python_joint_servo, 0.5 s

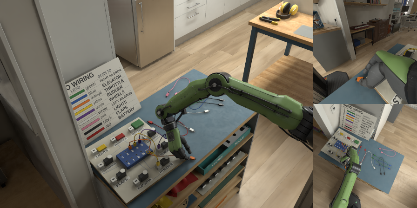R joints -60 107 60 81 91, 314 -493 911, -41 43 -80, 74 67 -2, 8, tips 15 30 124, 15 64 125, 6 43 74, -10 40 66. Torso joints 674. Base. Camera 863 137 1941, -40 -64 -66, -83 56 -4
arm.servo_j([-1.055, 1.863, 1.049, 1.413, 1.582])
arm.gripper.move(0.008)
arm.move_thumb(0.015, 0.030, 0.124)
arm.move_index(0.015, 0.064, 0.125)
arm.move_middle(0.006, 0.043, 0.074)
arm.move_ring(-0.010, 0.040, 0.066)
torso.move(0.674)
base.move(0.000, 0.000, 0.000)

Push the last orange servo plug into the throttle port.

arm.servo_j([-1.073, 1.855, 1.083, 1.358, 1.559])
arm.move_ring(-0.010, 0.040, 0.067)
